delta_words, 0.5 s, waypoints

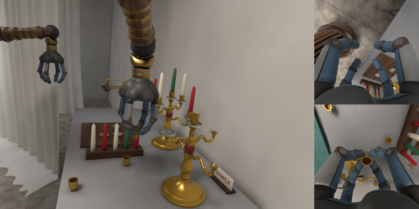R -46 249 630, 0 100 0, 39 0 92, 25, tips 0 -23 179, 23 0 179, 0 22 179, -22 0 179. L -630 208 1194, 0 100 0, -5 0 100, 59, tips 0 40 179, 39 0 179, 0 -39 179, -39 0 179. Camera 468, 3 24 97, 99 -11 0

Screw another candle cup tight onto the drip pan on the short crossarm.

R right 80 up 75 near 40 ccw 20 close 14t500509495i485499492m501485493r514500493 L down 1 cw 1 open 1t500501500i500500500m500500500r500500500
